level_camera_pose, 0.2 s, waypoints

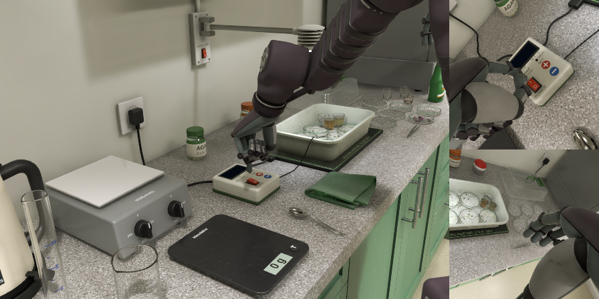R 489 180 1035, 0 100 0, -14 0 99, 114, tips 15 -24 137, 21 109 141, 4 109 141, -13 110 136, -28 111 118. L 73 404 860, 13 98 -16, 61 -21 -76, 0, tips 34 -89 105, 30 -118 140, 5 -32 67, -9 -30 61, -21 -30 56. Camera 499, -1 37 93, 100 4 0
R622545509500600500486500599114t500500500i500500500m500500500r500500500l500500500 L518601465513598484561479424000t500500500i500500500m500500500r500500500l500500500

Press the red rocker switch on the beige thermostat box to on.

L518605465514598484561479424000
